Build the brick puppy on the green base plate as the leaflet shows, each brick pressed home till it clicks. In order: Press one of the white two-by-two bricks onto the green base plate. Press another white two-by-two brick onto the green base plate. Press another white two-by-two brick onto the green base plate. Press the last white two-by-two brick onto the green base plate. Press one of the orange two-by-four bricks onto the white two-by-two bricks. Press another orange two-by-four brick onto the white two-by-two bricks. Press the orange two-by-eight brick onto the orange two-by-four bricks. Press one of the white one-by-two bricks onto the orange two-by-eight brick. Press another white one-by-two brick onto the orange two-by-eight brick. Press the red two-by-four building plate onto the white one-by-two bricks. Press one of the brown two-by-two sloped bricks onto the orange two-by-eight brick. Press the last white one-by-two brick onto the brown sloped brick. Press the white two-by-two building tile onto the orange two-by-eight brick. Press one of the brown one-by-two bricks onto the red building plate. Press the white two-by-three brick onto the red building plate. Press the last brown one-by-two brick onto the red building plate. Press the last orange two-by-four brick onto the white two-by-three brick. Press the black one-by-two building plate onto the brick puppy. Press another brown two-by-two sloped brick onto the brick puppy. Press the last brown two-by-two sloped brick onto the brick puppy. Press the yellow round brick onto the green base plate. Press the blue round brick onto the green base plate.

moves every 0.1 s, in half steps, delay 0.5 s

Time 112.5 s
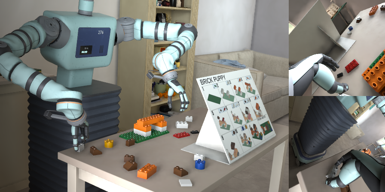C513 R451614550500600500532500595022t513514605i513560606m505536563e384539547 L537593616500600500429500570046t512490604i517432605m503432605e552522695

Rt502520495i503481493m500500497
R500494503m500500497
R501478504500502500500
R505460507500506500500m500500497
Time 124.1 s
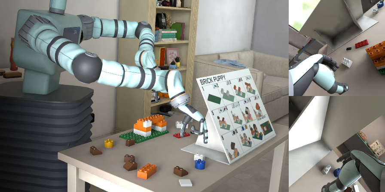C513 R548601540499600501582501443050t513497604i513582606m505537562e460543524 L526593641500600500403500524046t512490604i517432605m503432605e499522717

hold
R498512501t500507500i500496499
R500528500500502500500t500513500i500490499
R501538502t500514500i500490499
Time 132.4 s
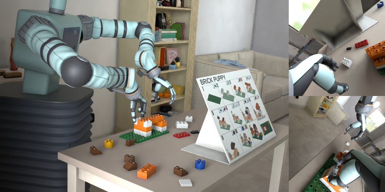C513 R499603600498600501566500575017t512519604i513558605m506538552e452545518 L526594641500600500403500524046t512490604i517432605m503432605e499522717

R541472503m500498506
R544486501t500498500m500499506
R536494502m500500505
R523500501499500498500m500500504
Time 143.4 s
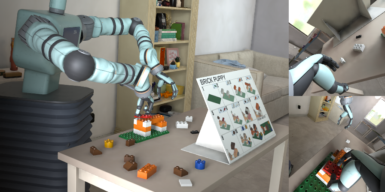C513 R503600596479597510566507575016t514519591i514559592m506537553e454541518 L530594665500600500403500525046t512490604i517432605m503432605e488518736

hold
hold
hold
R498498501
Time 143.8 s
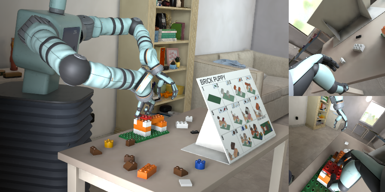C513 R503600596475594522568501573016t514519591i514559592m506537553e451544516 L530594665500600500403500525046t512490604i517432605m503432605e488518736

R500502500
R499506498
R497506500503502500500
R498506501
R498506501500500500500
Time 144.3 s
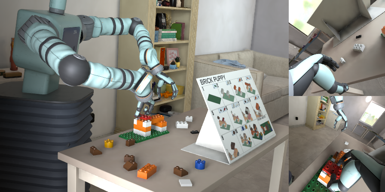C513 R503600596475594522568501573016t514519591i514559592m506537553e451544516 L530594665500600500403500525046t512490604i517432605m503432605e488518736

R498510501
R498514501
R500498500
R498496501
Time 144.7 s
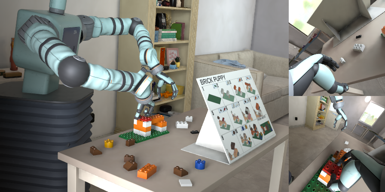C513 R503602596475594523569500573016t514519591i514559591m506537553e451545517 L530593665500600500403500525046t512490604i517432605m503432605e488518736

R498498501
hold
hold
hold
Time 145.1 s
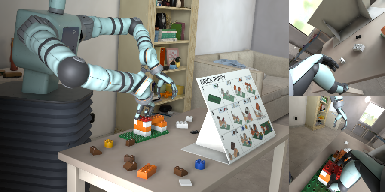C513 R503602596475594523569500573016t514519590i514559591m506537553e451545517 L530593665500600500403500525046t512490604i517432605m503432605e488518736

R497496500i501492497
R498494501t500504499i501496499
R498492501t500499500i500501500
hold
Rt500498500i500502500
R498492501t499496500i499505500m500500502
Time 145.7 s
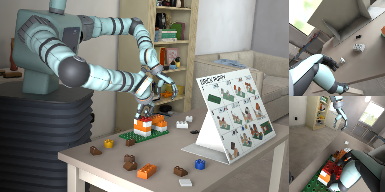C513 R503602596475594523569501573016t514519591i514559591m506537553e451545517 L530594665500600500403500525046t512490604i517432605m503432605e488518736

R498482501t499493500i499507500m500500505
R497472500498500497500
R496474501488500486500m500500505
R496482501478500476500t500499500m500500505
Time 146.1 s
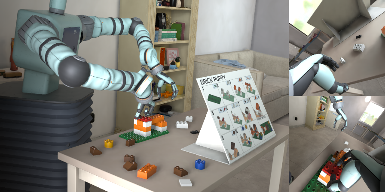C513 R503601596475594523569501573017t514518591i514560591m506537553e451545517 L530593665500600500403500525046t512490604i517432605m503432605e488518736

R497488502476500473500
R497490502477500474500m500500503
R498492501482500481500
R498494501488500486500
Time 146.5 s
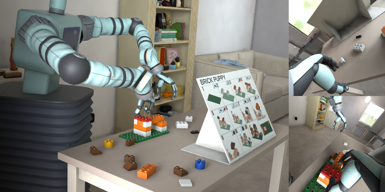C513 R503598596477595521569501573027t513512591i513566591m506537557e451543516 L530594665500600500403500525046t512490604i517432605m503432605e488518736

hold
R498496501499500498500
hold
R497498500
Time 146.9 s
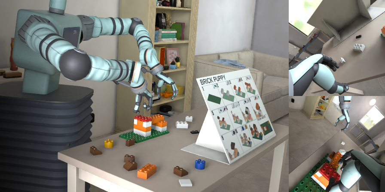C513 R504596596496600504569500573027t513512591i513566591m506537562e452540516 L530594665500600500403500525046t512490604i517432605m503432605e488518736

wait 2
Ri500501500
Rt512506503i500507503m499499505
Rt533522501i501525505m498509527
Rt544540492i503540500m497545543
Rt535554478i506542491m498582526
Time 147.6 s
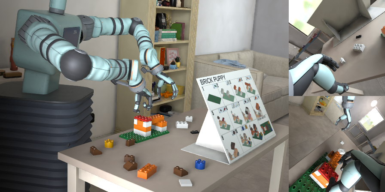C513 R504595596500600500569500573027t513512591i513566591m506537562e452540516 L530594665500600500403500525046t512490604i517432605m503432605e488518736

Rt509557470i507527489m500584498
Rt492542475i507512491
Rt490523484i504506495m501514491
Rt493505497i499495505m500496503
Rt496489508i493468520m499462517
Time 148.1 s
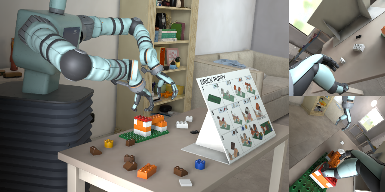C513 R504595596500600500569500573032t557544587i515604594m502573606e452540516 L530594665500600500403500525046t512490604i517432605m503432605e488518736

Rt489476513i492441523m500426500
Rt478465509i495433513m502424474
Rt471463498m502448461
Rt477473494i501475497
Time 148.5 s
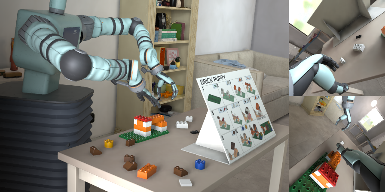C513 R504595596500600500569500573024t553584562i522618584m504624590e452540516 L530594665500600500403500525046t512490604i517432605m503432605e488518736

Rt487485495
Rt494493497
Rt497497498i500498500m500499498
R498502501i501496499m501500496
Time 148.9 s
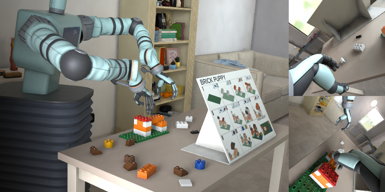C513 R504595596500600500569500573000t537560575i513558608m504546586e452540516 L530594665500600500403500525046t512490604i517432605m503432605e488518736

R498506501
R497508500i500498499
R497508500
R500506500
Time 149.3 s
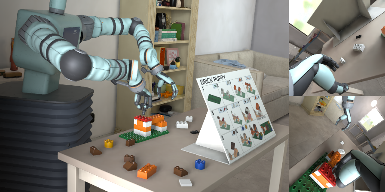C513 R504595596500600500569500573000t519539568i514543605m505537566e452540516 L530594665500600500403500525046t512490604i517432605m503432605e488518736

R500506500i500499500
R497508500i500501501
R497512500i500501501
R497516500i500503501
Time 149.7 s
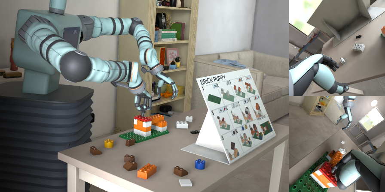C513 R504597596500600500569500573000t518538567i515539604m506537563e452541516 L530594665500600500403500525046t512490604i517432605m503432605e488518736

R496518498498500501500i499504502
R495520496i499505502
R493524497
R495528496
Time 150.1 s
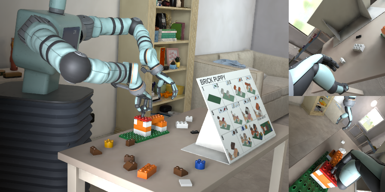C513 R504598596501600500569499573000t518538567i515537604m506537563e452542516 L530593665500600500403500525046t512490604i517432605m503432605e488518736

R493530497i499507502
R499498498500500500500
R499498498i498511503
hold
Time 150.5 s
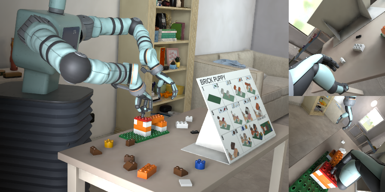C513 R504599596501600500569499573000t518537567i515536603m506537563e452542517 L530594665500600500403500525046t512490604i517432605m503432605e488518736

R497500500i499505502
Ri499506502
Ri499506502
Ri499506502
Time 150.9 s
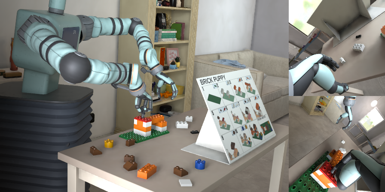C513 R505599596501600500569499573000t518537567i515538604m506537563e452542517 L530594665500600500403500525046t512490604i517432605m503432605e488518736

R500498500i499507502
R503492500
R501482502
R497470500
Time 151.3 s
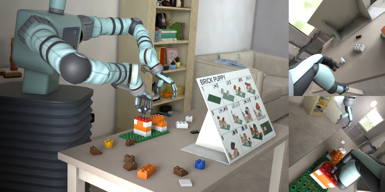C513 R505599596501600500569499573000t518537567i515539604m506537563e452542517 L530593665500600500403500525046t512490604i517432605m503432605e488518736

R489464488i500499500
R477462474i500497499
R471472466 L497498500
R470484465
R475494471i500499500
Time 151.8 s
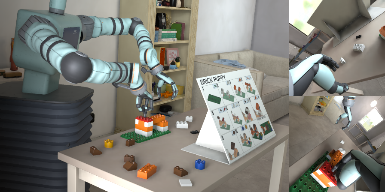C513 R505597596501600500569499573000t518537567i514543606m506537563e453541517 L530594665500600500403500525046t512490604i517432605m503432605e488518736

R483498480
R490498490
R495498496
hold
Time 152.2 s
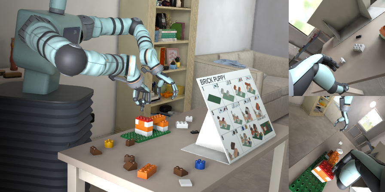C513 R501590592501600500569499573000t518537567i514541605m506537563e448535512 L530594665500600500403500525046t512490604i517432605m503432605e488518736

hold
Rt500500501i500502501
Rt500500510i499512503m499500507
Rt498488529i500527504m498506523
